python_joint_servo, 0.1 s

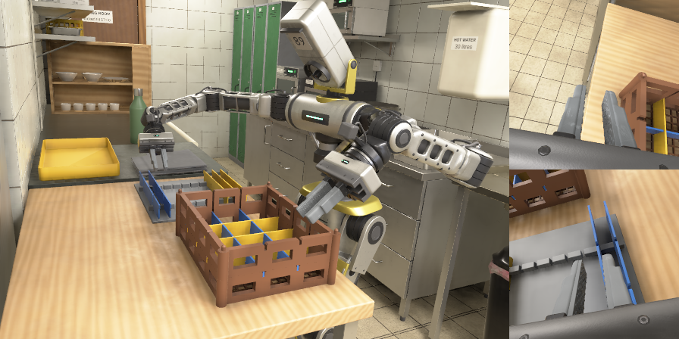R joints 89 65 -98 82 -38 59 -76, 516 -260 120, 21 76 -61, 96 -27 -1, 20. L joints 67 74 -49 87 -94 58 -4, 572 447 227, 75 -16 -64, -21 -98 0, 20. Torso joints 423. Base. Camera 1075 920 497, -60 -75 -28, -79 61 6
right.servo_j([1.558, 1.132, -1.712, 1.433, -0.666, 1.031, -1.321])
right.gripper.move(0.020)
left.servo_j([1.173, 1.297, -0.854, 1.514, -1.649, 1.019, -0.063])
left.gripper.move(0.020)
torso.move(0.423)
base.move(0.000, 0.000, 0.000)

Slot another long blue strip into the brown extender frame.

right.servo_j([1.495, 1.105, -1.704, 1.359, -0.643, 1.056, -1.417])
left.servo_j([1.172, 1.298, -0.854, 1.514, -1.647, 1.018, -0.064])
